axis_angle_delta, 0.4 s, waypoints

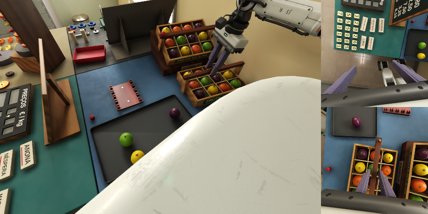R 369 -564 109, 13 14 -98, 93 -37 7, 31. L 364 249 279, 0 0 -100, 0 -100 0, 128. Base. Head -42 52. Camera 126 -50 514, 46 -41 -79, -67 -74 0

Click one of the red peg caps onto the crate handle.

right position: -1.7 0.5 3.6; rotation: -0.87 0.49 -0.01 2.4
head: 0.1 0.0
